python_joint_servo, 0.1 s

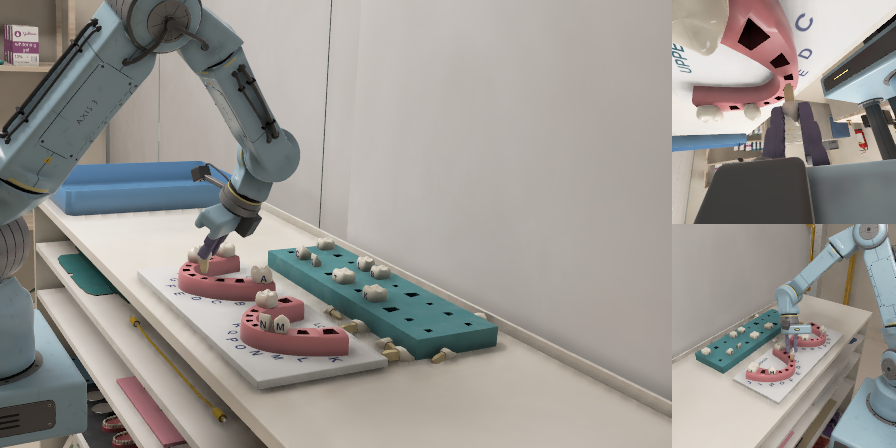R joints 37 32 46 119 -13 63 40, 428 64 94, -31 40 -86, -79 -62 0, 15. Torso joints 495. Base. Camera -87 -1200 471, 50 84 -23, 87 -50 6
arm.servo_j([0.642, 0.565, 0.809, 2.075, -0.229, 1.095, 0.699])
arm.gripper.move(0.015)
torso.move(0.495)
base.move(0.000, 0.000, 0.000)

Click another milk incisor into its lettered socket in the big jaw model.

arm.servo_j([0.644, 0.565, 0.808, 2.079, -0.225, 1.084, 0.701])
arm.gripper.move(0.000)
